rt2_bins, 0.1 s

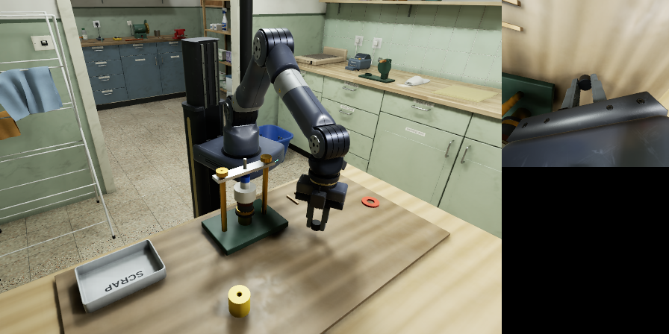R 565 -247 869, -1 0 -100, 94 33 -1, 23. Base. Camera 849 -804 1360, -59 65 -48, 73 68 1

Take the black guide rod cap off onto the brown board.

0 128 128 123 128 128 128 223 128 128 128
